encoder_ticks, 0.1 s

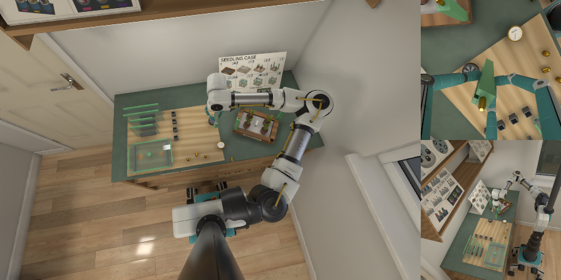R joints 107 43 -96 124 101 -88 -36, 489 -111 198, 2 0 -100, -44 90 0, 11, tips 0 -23 198, 4 4 196, -5 5 196. Torso joints 372. Base. Camera 56 -16 1031, 35 -6 -93, -17 -99 0
3263,2538,959,3456,3194,1050,1635,11,0,-23,198,4,4,196,-5,5,196,372,0,0,2048

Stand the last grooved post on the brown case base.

3277,2668,959,3545,3199,1028,1510,0,0,-6,193,-9,-6,189,8,-5,189,371,0,0,2048
